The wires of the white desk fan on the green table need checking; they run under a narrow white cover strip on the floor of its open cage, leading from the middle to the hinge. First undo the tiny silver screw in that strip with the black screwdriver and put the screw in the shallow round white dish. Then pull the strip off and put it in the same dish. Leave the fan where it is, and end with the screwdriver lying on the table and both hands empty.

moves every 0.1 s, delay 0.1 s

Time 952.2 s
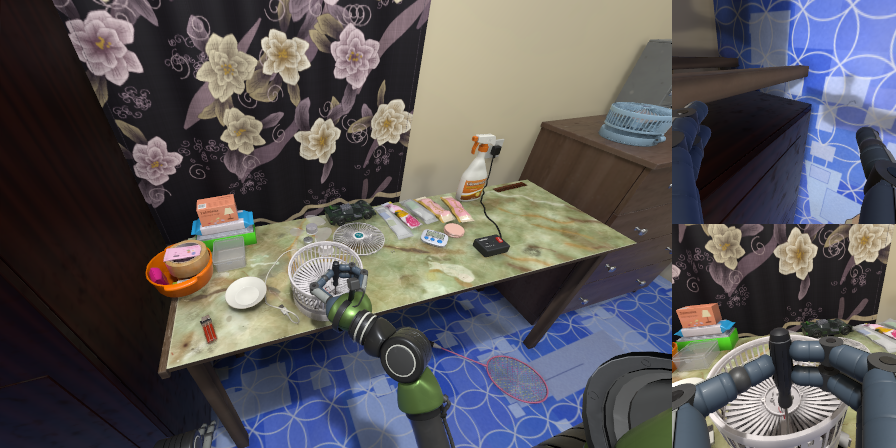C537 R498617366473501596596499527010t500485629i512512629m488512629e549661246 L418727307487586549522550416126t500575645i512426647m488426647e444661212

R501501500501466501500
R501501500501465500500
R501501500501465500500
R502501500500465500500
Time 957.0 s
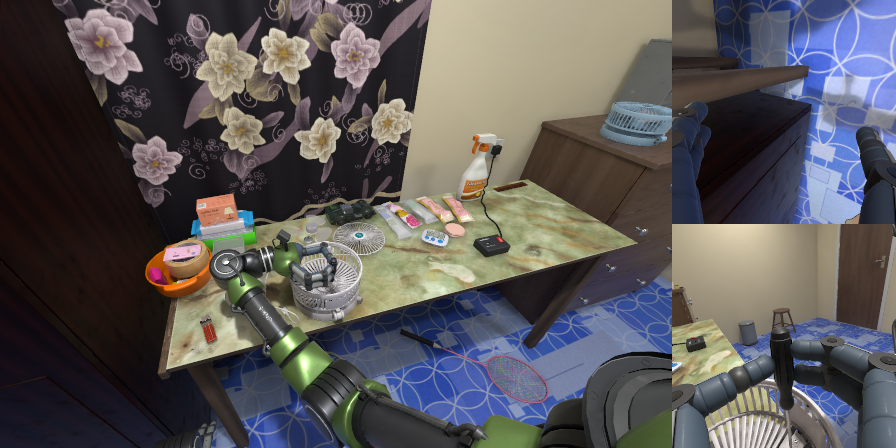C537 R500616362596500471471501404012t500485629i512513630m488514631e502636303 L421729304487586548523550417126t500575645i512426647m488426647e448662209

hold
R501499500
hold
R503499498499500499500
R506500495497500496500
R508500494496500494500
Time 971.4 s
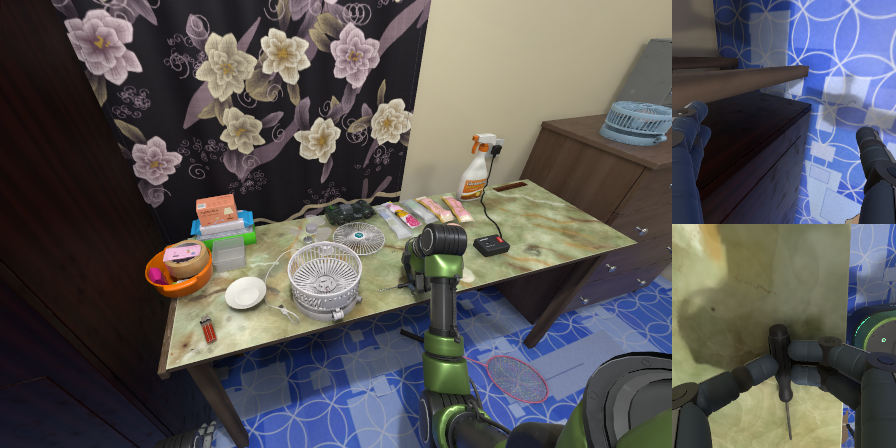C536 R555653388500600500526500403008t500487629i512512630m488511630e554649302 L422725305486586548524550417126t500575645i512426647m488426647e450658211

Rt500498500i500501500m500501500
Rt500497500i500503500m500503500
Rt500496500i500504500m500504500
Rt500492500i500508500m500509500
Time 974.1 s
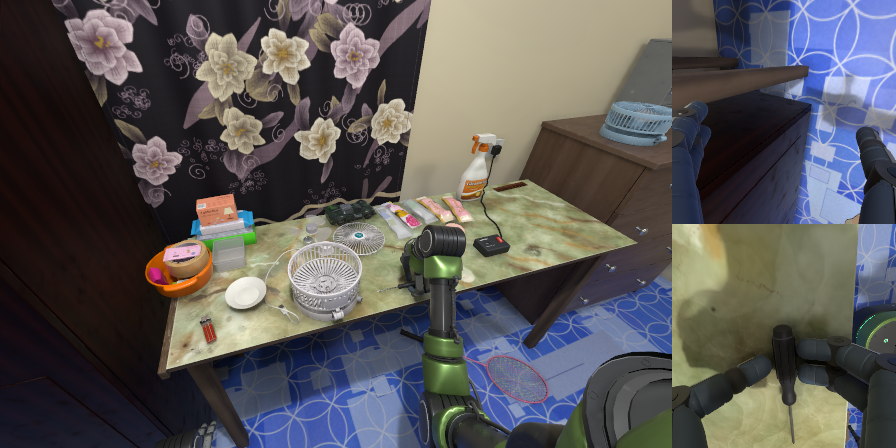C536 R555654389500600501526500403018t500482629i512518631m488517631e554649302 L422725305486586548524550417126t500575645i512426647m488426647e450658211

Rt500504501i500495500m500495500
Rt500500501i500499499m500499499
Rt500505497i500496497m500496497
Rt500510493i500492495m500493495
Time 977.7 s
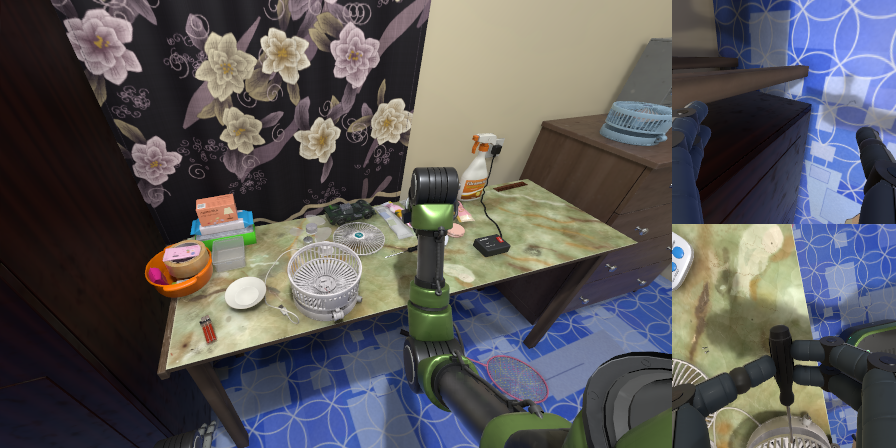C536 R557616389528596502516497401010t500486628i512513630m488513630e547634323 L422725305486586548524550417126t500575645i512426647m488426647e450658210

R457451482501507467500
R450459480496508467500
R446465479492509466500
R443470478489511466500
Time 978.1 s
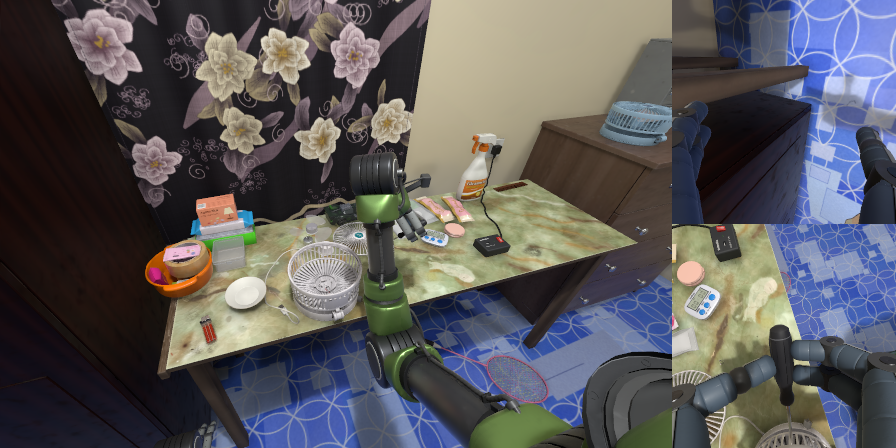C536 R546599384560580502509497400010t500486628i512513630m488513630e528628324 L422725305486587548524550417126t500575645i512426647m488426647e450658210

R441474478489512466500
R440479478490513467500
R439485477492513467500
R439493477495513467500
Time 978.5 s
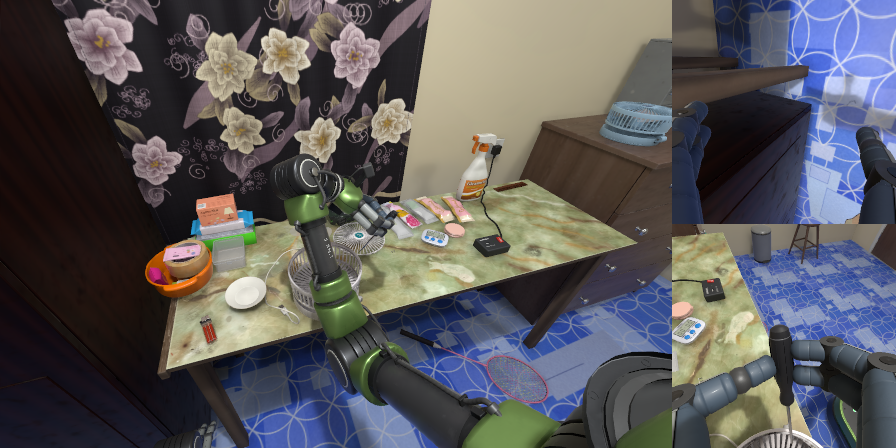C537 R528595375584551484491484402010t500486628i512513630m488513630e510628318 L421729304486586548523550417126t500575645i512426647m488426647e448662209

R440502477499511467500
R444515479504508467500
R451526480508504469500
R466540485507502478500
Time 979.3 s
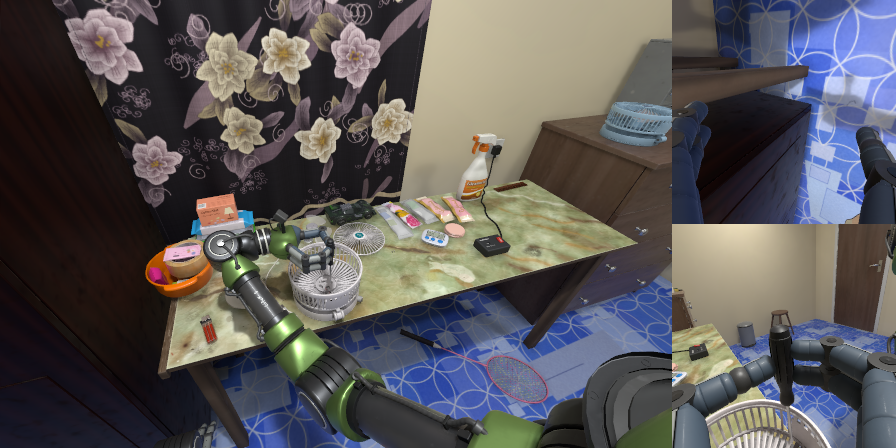C537 R499607364595500470470500405010t500486628i512513630m488513630e500632305 L421729304487586548523550417126t500575645i512426647m488426647e448662209

R502522497
R502512498
hold
hold
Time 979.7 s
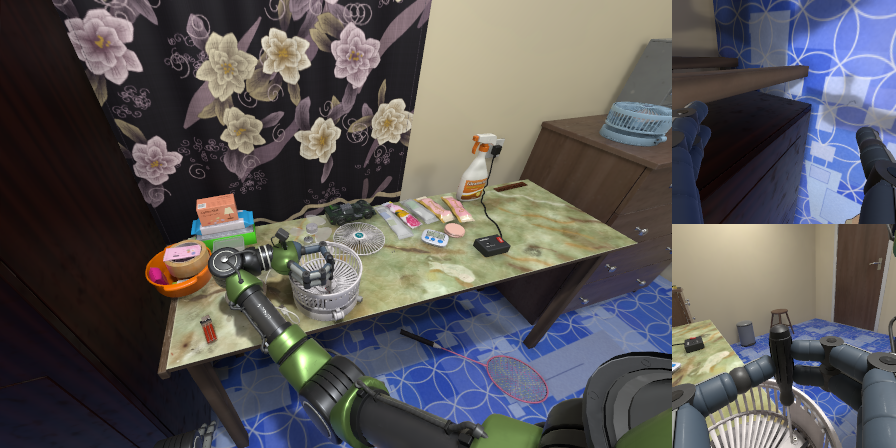C537 R499616363595499470470500405010t500486628i512513630m488513630e501635303 L421729304487586548523550417126t500575645i512426647m488426647e448662209

hold
hold
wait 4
R507500496
R511501493500500501500
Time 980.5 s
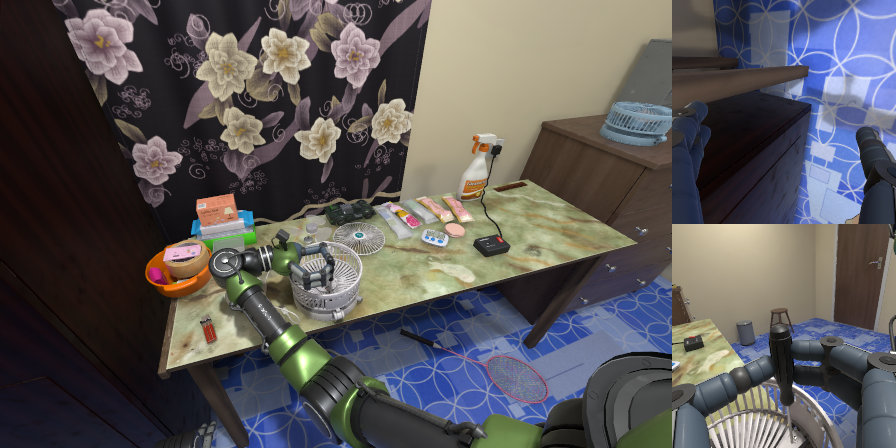C537 R500617363595500470470500405010t500486628i512513630m488513630e501635303 L421729304487586548523550417126t500575645i512426647m488426647e448662209

R511502493
R506502496
R503503498
R501504499
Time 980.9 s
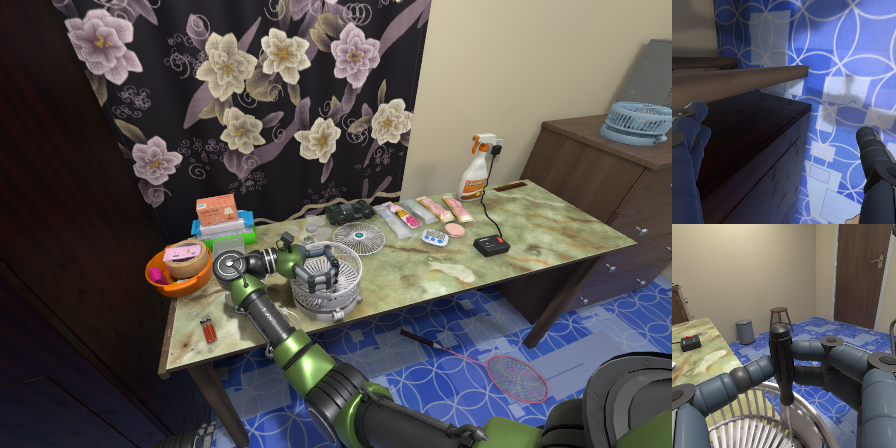C537 R502617361595500470470500405010t500486628i512513630m488513630e503637302 L421729304487586548523550417126t500575645i512426647m488426647e448662209

R501505499
R501504499500499500500
R501503499500495500500
R501501499501489500500
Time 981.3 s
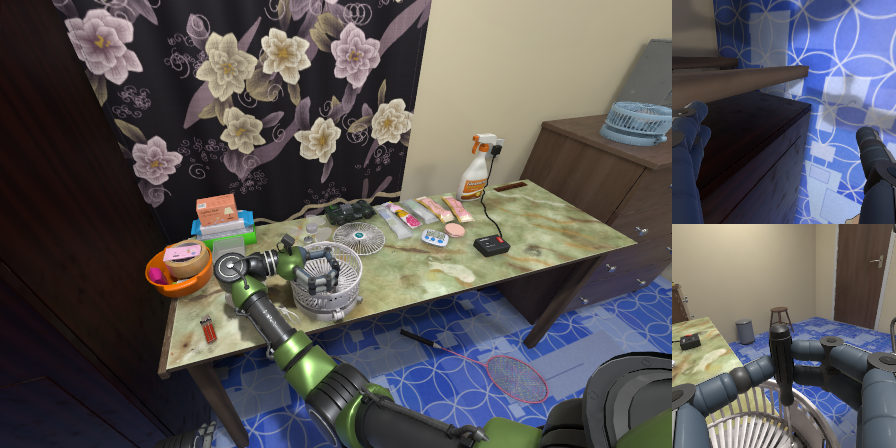C537 R502619361596500471471500404010t500486628i512513630m488513630e504638301 L421729304487586548523550417126t500575645i512426647m488426647e448662209

R501501499501482500500
R501501499500475500500
R501501498500470500500
R501501498500468500500
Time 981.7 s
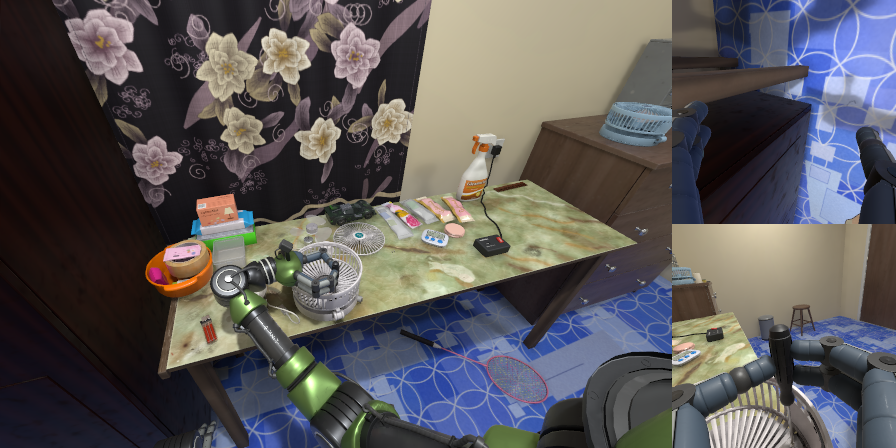C537 R502619362600501491491500400010t500486628i512513630m488513630e506643296 L421729304487586548523550417126t500575645i512426647m488426647e448662210

R501501498500467500500
R502501499500467500500
R502501499500466499500
R502501499500467499500
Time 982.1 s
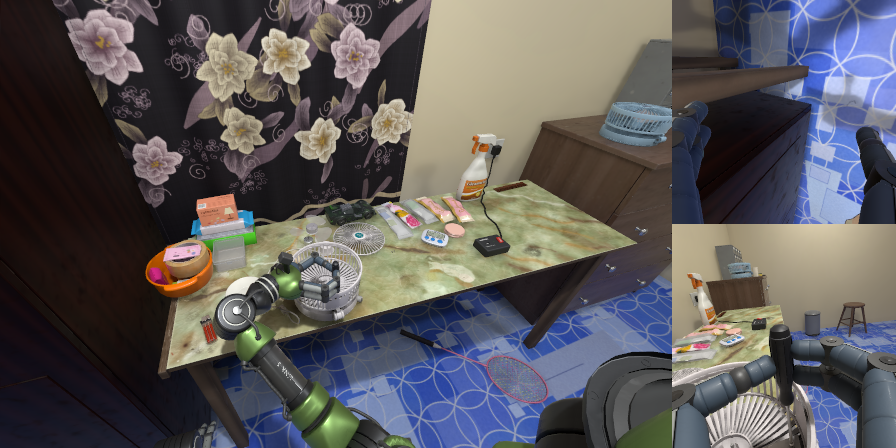C537 R500617364597501526526500403010t500486628i512513630m488513630e511651285 L418727306487586548522550416126t500575645i512426647m488426647e445661212

R501501499500467499500
R502501499500467500500
R502501499501467500500
R502501499501466500500
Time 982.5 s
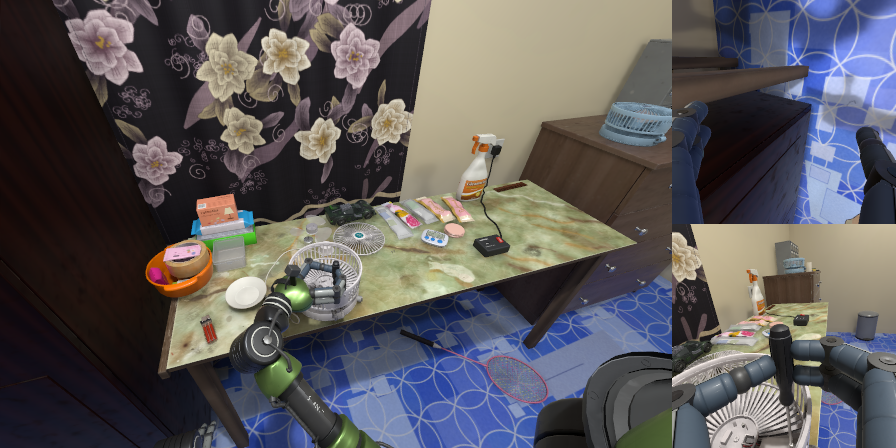C537 R500617365581501559559500419010t500486628i512513630m488513630e524658274 L418727306487586548522550416126t500575645i512426647m488426647e445661212

R502501499501466500500
R502501499500467500500t500513493i500488493m500488493
R502501498500467500500
R501501498500468500500
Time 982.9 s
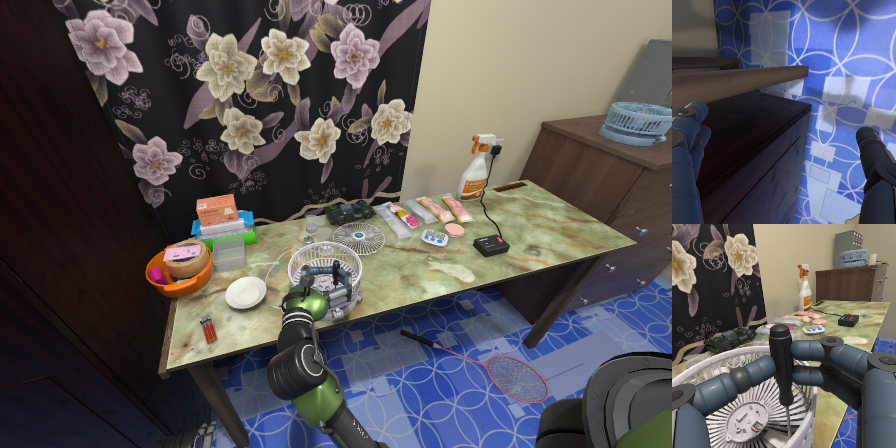C537 R499617366554501584584500446010t500486628i512513630m488513630e539661264 L418727307487586548522550416126t500575645i512426647m488426647e445661212

R501501498501471500500
R501501499501474500500
R502501499501477500500
R502501499500479500500
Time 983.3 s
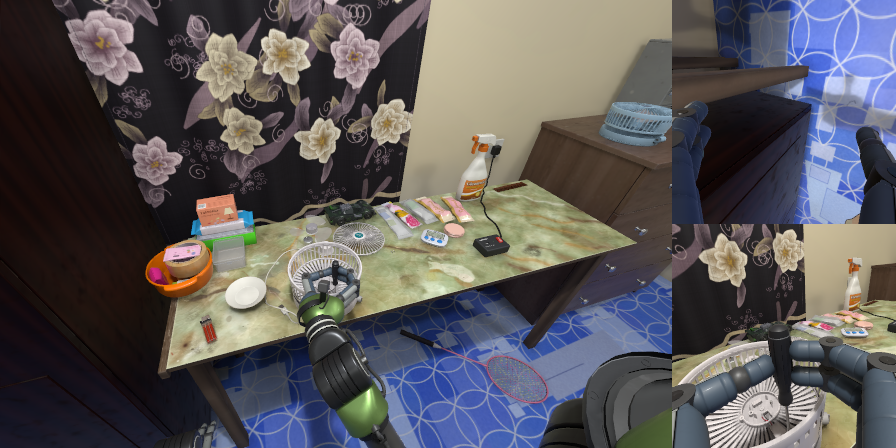C537 R499617366525500597597500475010t500485629i512512629m488512629e550662254 L418727307487586548522550416126t500575645i512426647m488426647e444661212

R502501499500481500500t500515491i500489495m500490495
R501501500500482500500
R501502500501482500500
R501502500500481500500
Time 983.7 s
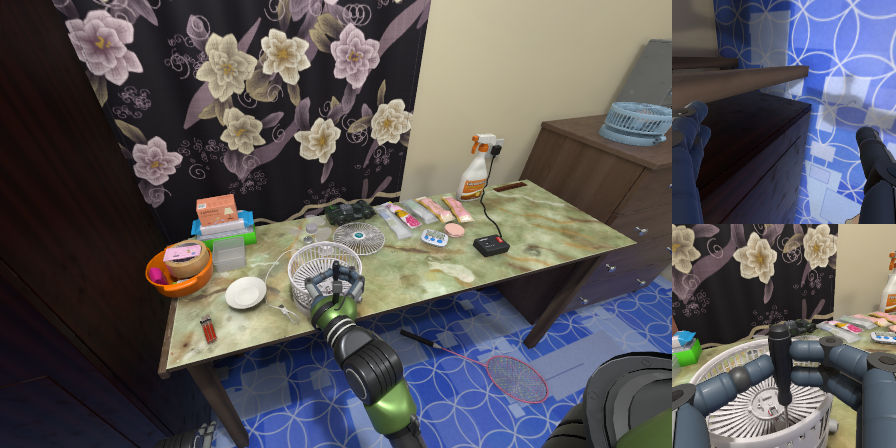C537 R498617366504501600600500496010t500485629i512512629m488512629e553661247 L418727307487586548522550416126t500575645i512426647m488426647e444661212

R501502500500480501500
R501502500500478500500
R500501500500474500500
R500501500501471500500
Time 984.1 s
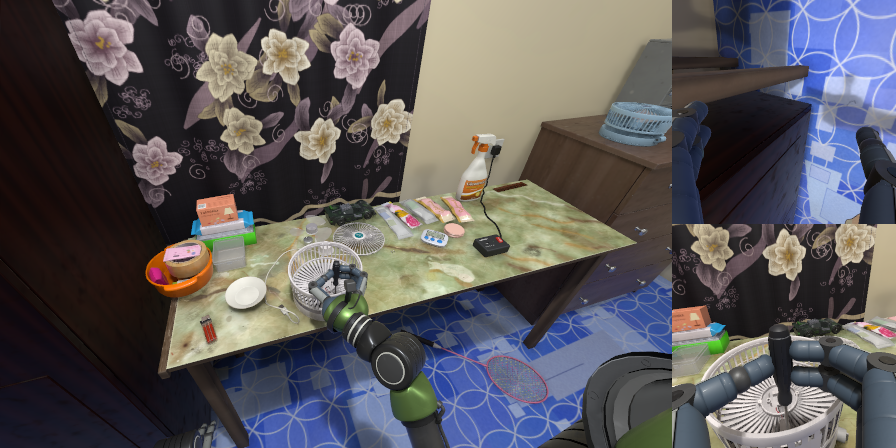C537 R498617366482501598598500518010t500485629i512512629m488512629e551661245 L418727307487586548522550416126t500575645i512426647m488426647e444661212

R500501500501469501500
R501500500501467501500
R501500500501467501500t500515489i500490495
R502500500501466500500
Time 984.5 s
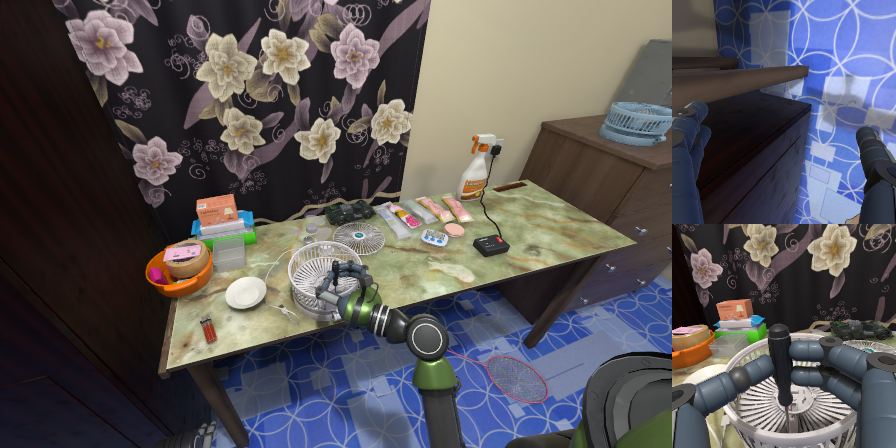C537 R497617366450500587587501550010t500485629i512512629m488512629e547662251 L418727307487586548522550416126t500575645i512426647m488426647e444661212

R502501500501467500500
R502501500501467500500
R502501501500467500500
R501501501500467500500
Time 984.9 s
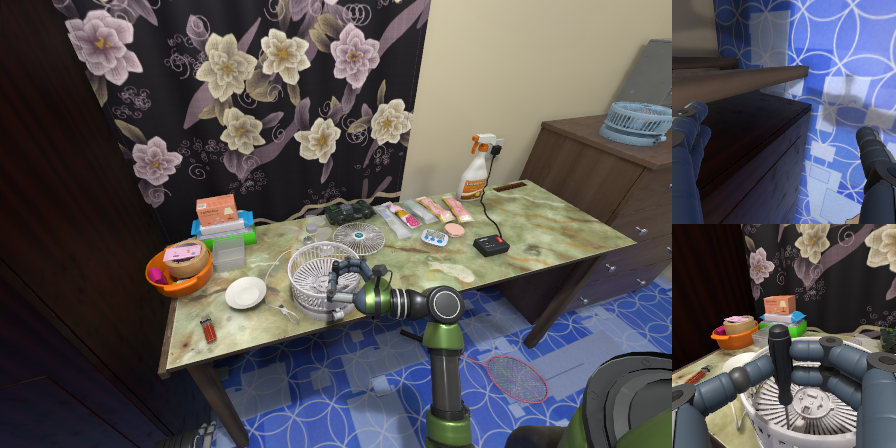C537 R498620363423499563563500578010t500485628i512512629m488512629e549665265 L420730304487586548522550416126t500575645i512426647m488426647e446664209

R501501500500472500500
R502501500500478500500
R502501499500486500500
hold
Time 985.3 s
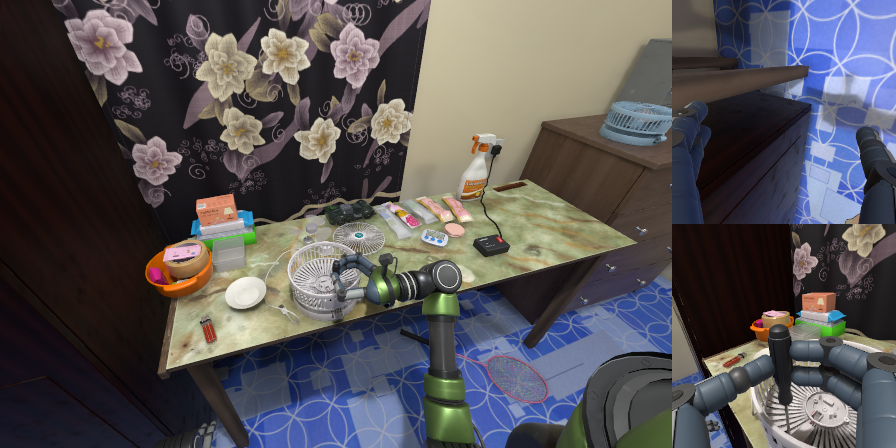C537 R498620362407499538538500593010t500485628i512512629m488512629e550662280 L420730304487586548522550416126t500575645i512426647m488426647e446664209

hold
R500501500
hold
hold
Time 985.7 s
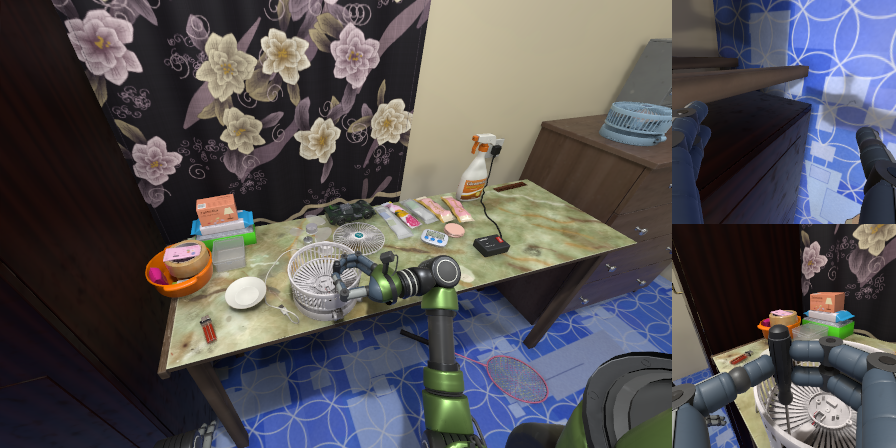C537 R498620362406499534534500594010t500485628i512512629m488512629e551661284 L420730304487586548522550416126t500575645i512426647m488426647e446664209

R500498500
R500493499
R500483499
R501471499
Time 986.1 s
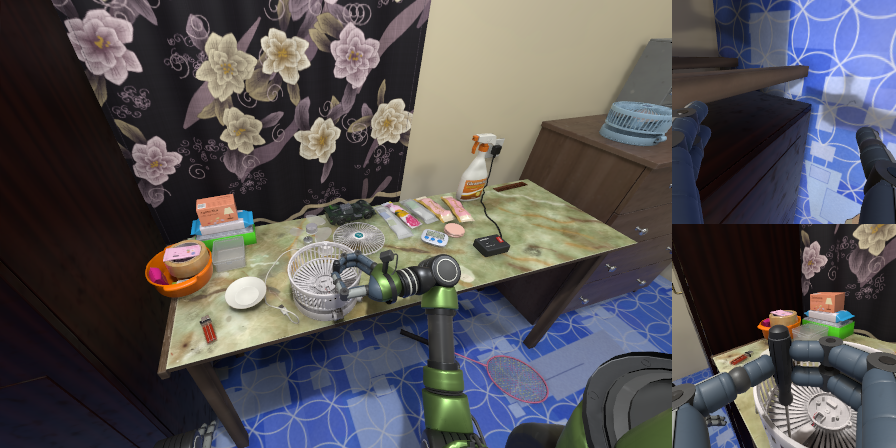C536 R499614365405499532532501595010t500485628i512512629m488512629e553655288 L422725305486587548524550417126t500575645i512426647m488426647e450658211

R502455500500500499500
R505443501497501497500t500515489i500490496m500491496
R514447504489506489500
R523459507480512482500
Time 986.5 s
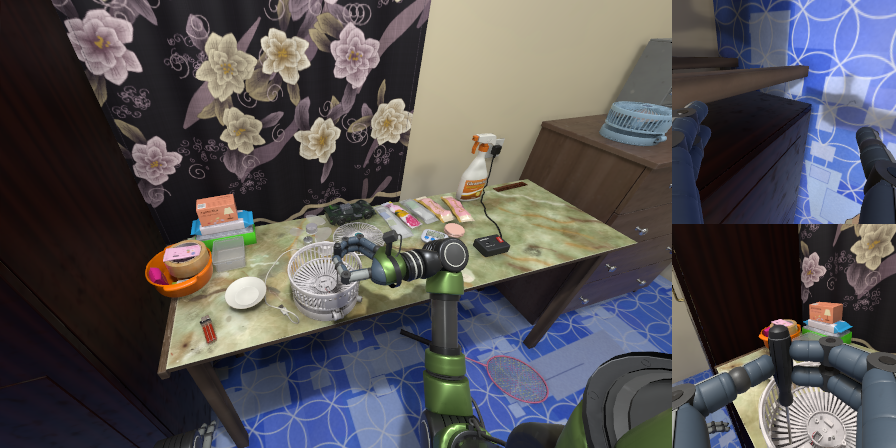C536 R500600366405502533533502595010t500485628i512512629m488512629e554652294 L422725305486586548524550417126t500575645i512426647m488426647e450658211

R532474510474517477500
R536485513471521475500
R538493514469523476500t500513492i500488494m500488494
R539497515469525478500
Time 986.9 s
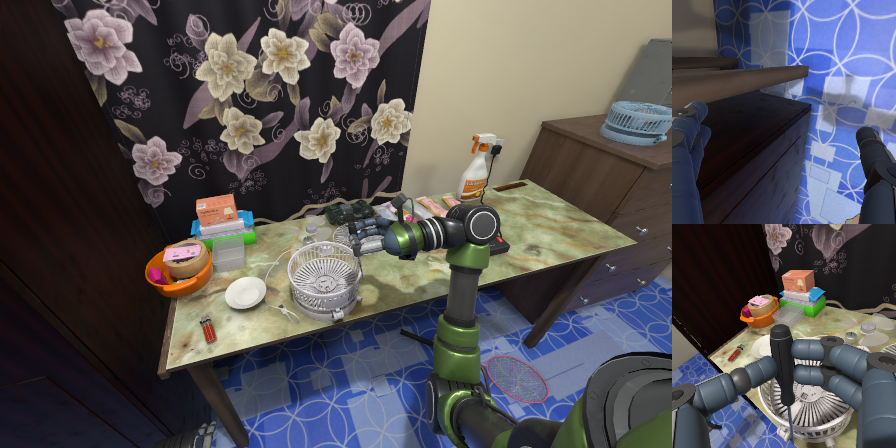C536 R510592370418536544552516584009t500487626i512514631m488514631e558645308 L422725305486586548524550417126t500575645i512426647m488426647e450658211

R539500515468528482500t500510495i500490494m500490494
R539502515469532487500t500507497i500492495m500492495
R539505515470535491500t500505498i500494496m500494496
R539506515472536493500t500503500i500496498m500496498
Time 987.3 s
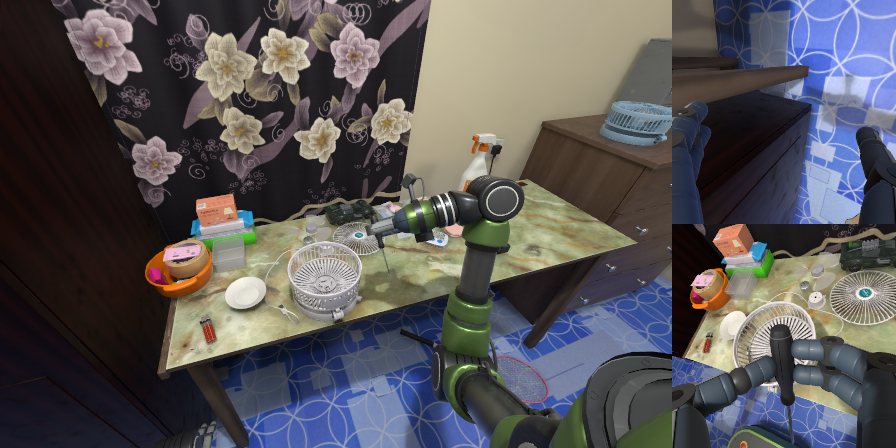C536 R523593375443567547578528555010t500486627i512514631m488514631e562637318 L422725305486586548524550417126t500575645i512426647m488426647e450658210

R538508515474537495500t500501501i500497499m500498499
R537511515476538497500i500497498
R536514515479539497500t500502499
R535518514480539498500t500503498
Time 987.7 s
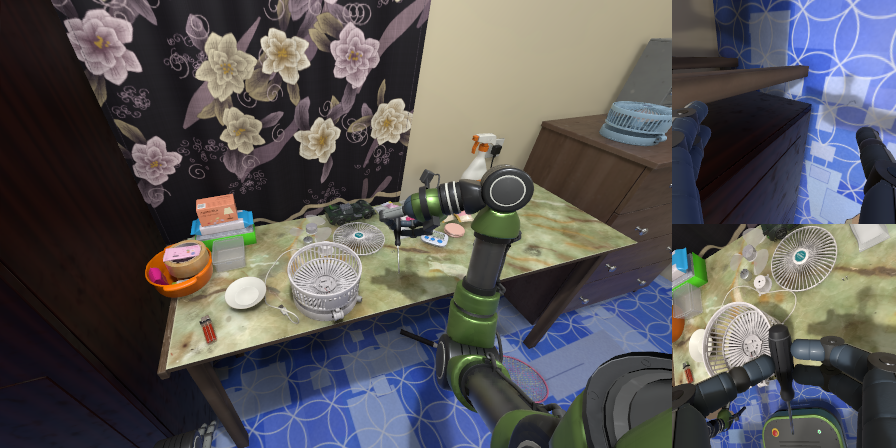C536 R536597381466583544594533509012t500485629i512514631m488513630e564634321 L422725305486586548524550417126t500575645i512426647m488426647e450658210

R533522513482539497500
R530526512482539497500
R525531511481538497500
R519535509480537497500
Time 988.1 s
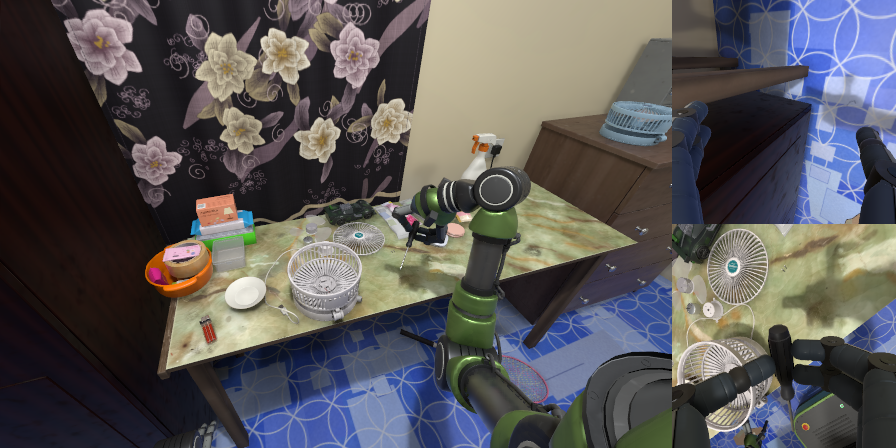C536 R548605385486593535588527462011t500485629i512514631m488513630e564634321 L422725305486586548524550417126t500575645i512426647m488426647e450658210

R514539507479537497500
R510542506478537498500
R507543504479539499500
R506544503482539501500
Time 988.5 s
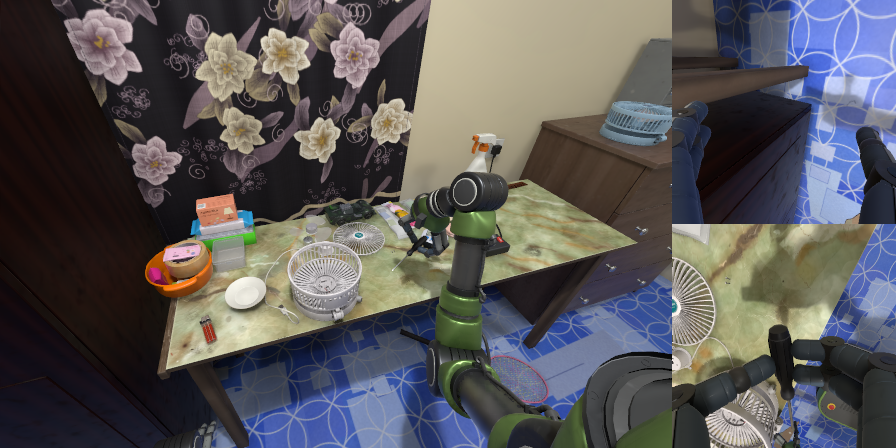C536 R553618388499599514565511425011t500485629i512514631m488513630e559636320 L422725305486586548524550417126t500575645i512426647m488426647e450658210

R505549502488536502500
R505555501494529502500
R503557501498519501500
R502555500
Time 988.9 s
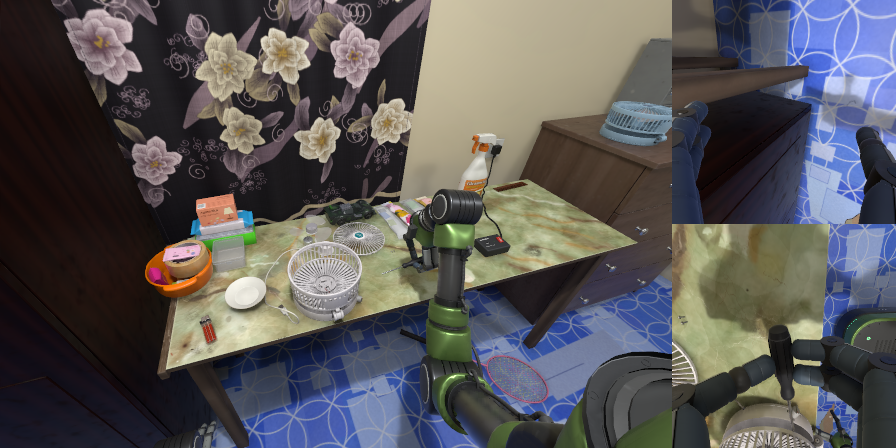C536 R555634388499600500531500405011t500485629i512514631m488513630e556640315 L422725305486586548524550417126t500575645i512426647m488426647e450658210

R500544499
R500532499
R500522499
R500518499
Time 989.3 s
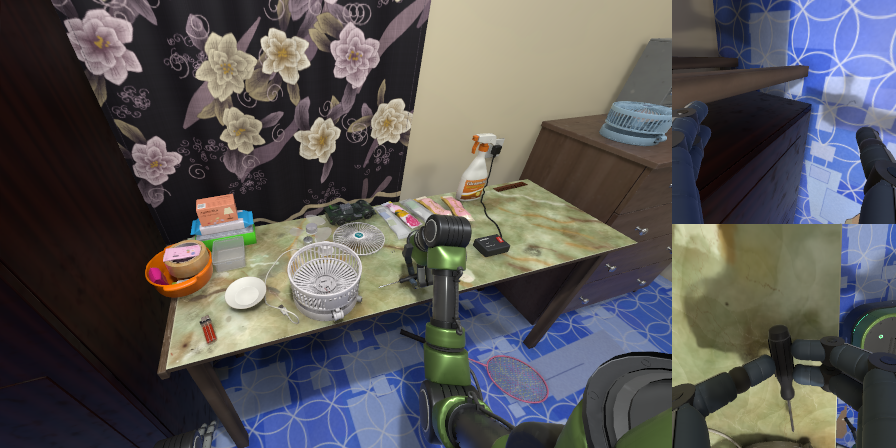C536 R555648389499600500526500404011t500485629i512514631m488513630e555647305 L422725305486586548524550417126t500575645i512426647m488426647e450658210

R500514499
R500510499
R500506499
hold
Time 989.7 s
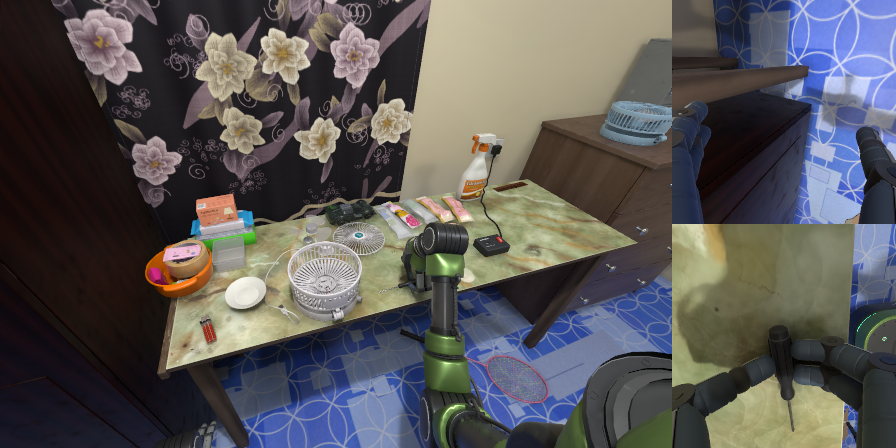C536 R555653389499600500526500404011t500485629i512514631m488513630e555648302 L422725305486586548524550417126t500575645i512426647m488426647e450658210

hold
hold
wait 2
R499500499
hold
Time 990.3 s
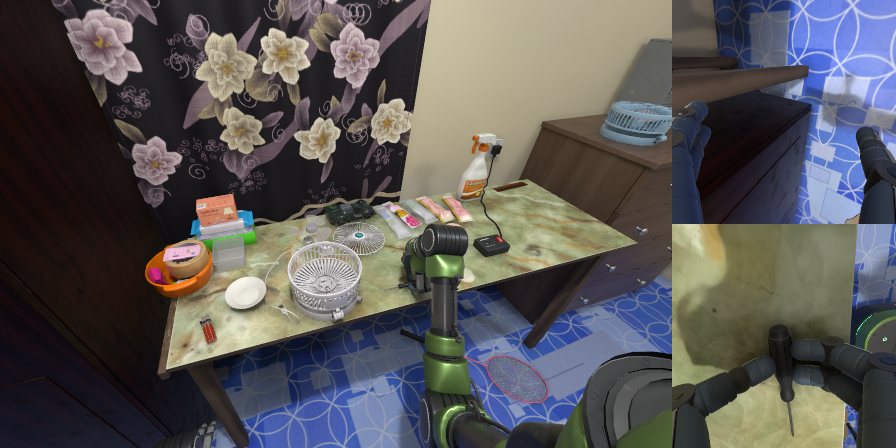C536 R555654389499600500526500404011t500485629i512514631m488513630e555649302 L422725305486586548524550417126t500575645i512426647m488426647e450658211

hold
R499500499t500502500i500498500m500499500
Rt500501500i500499500m500500501
Rt500498500i500502500m500502500
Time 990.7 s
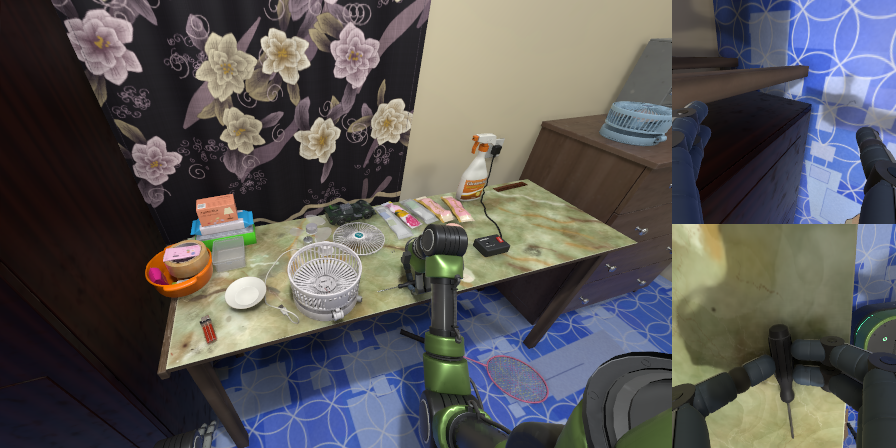C536 R555654389499600500526500404011t500485629i512514631m488513630e554649302 L422725305486586548524550417126t500575645i512426647m488426647e450658211

Rt500497499i500503499m500503500
Rt500496500i500504500m500505500
Rt500494500i500507500m500507500
Ri500505500
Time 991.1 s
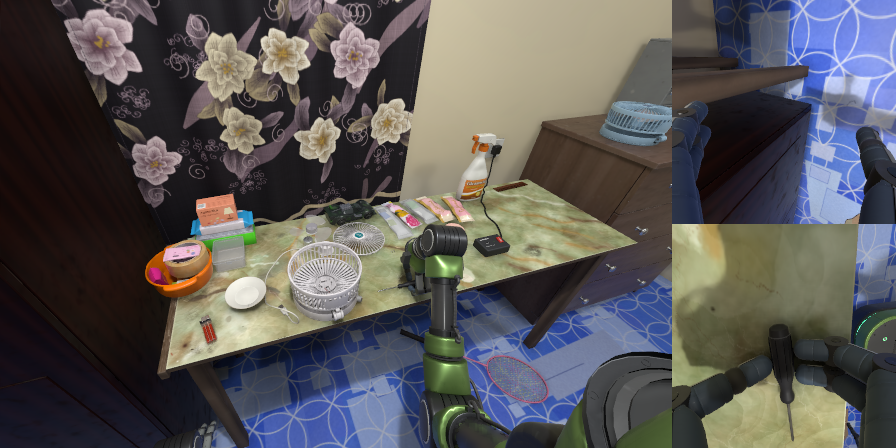C536 R554654388499600500526500404018t500481629i512517631m488517630e554649302 L422725305486587548524550417126t500575645i512426647m488426647e450658211

hold
hold
Rt500500501
R500496500
R500490499
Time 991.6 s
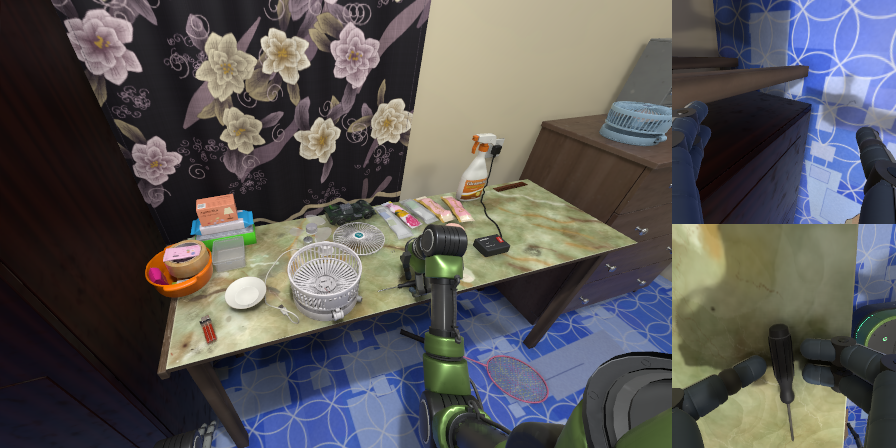C536 R554654388499600500526500404026t500477629i512521631m488521630e554649302 L422725305486586548524550417126t500575645i512426647m488426647e450658211

R500481499
R500470499
R500469499
R500478499
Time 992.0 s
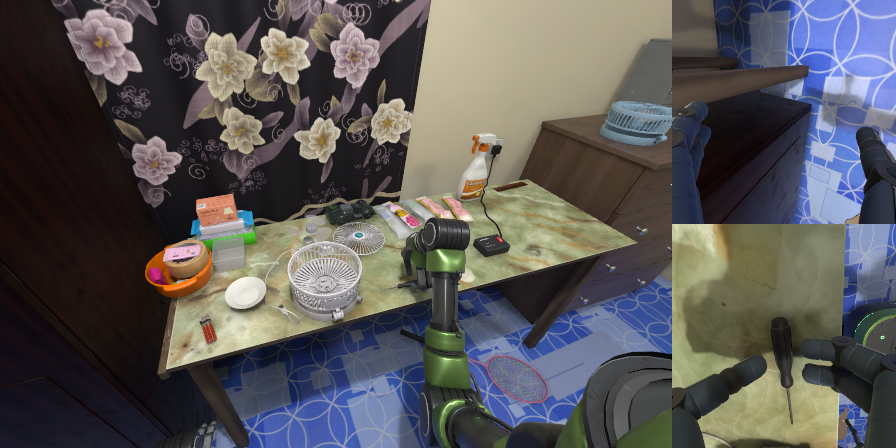C536 R555648389499600500526501404026t500478630i512521631m488521630e555647304 L422725305486586548524550417126t500575645i512426647m488426647e450658211

hold
hold
hold
hold
hold
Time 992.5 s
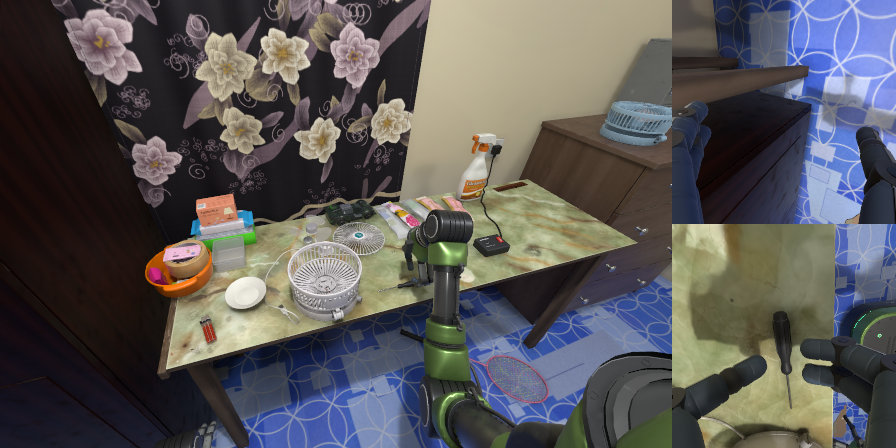C536 R555644388499600500526500404026t500478630i512521631m488521630e555646307 L422725305486586548524550417126t500575645i512426647m488426647e450658210

R500496499 L500497499
R500491499e499492501 L500492500e500492501
R500484499e499485500 L500485500e500485501
R500478499e499477500 L500478500e500477501
R500472499e499473501 L500472499e500474500
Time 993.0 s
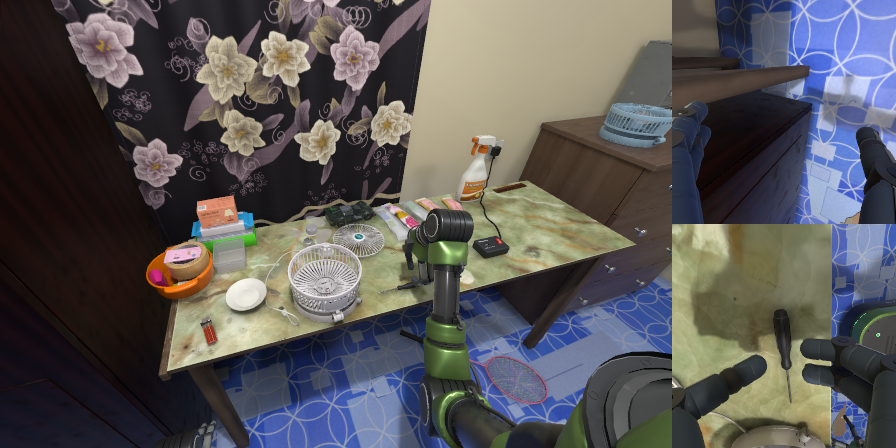C537 R554644386499600500525500403026t500478630i512521631m488521630e554647305 L421725304486586548523550417126t500575645i512426647m488426647e448660209

R500466499e500470504 L500467499e500472500
R499465500e500469504 L500466499e500472500
R499468500e499470503 L500468500e500472500
R500470499e499471501 L500470500e500472501
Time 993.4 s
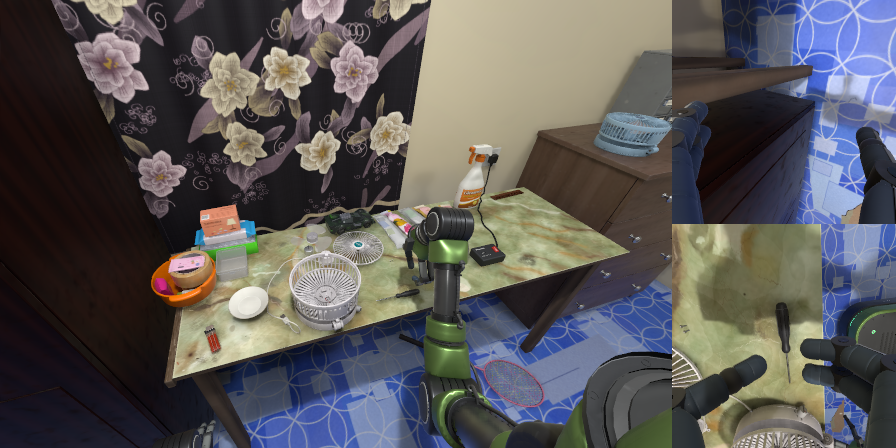C537 R554645383499600500526500403026t500478630i512521631m488521630e554649303 L421726301486587548523550417126t500575645i512426647m488426647e448662206

R500471499e499472500 L500471500e500472501
R500472499e499472500 L500472499e500472501
R500472499e499472500 L500472499e500472501
R500472499e499472500 L500472499e500472501
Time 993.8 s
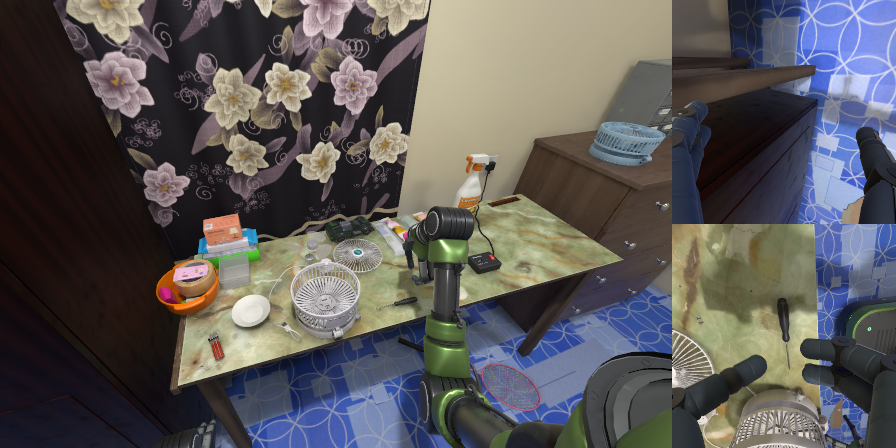C537 R556645384499600500525500403026t500478630i512521631m488521630e555649303 L422726301486587548523550417126t500575645i512426647m488426647e450662206

R500471499e499472501 L500471499e500472501
R500472499e499472500 L500473500e500472501
R500471499e499472501 L500472500e500472501
R500471499e499472500 L500472500e500472501
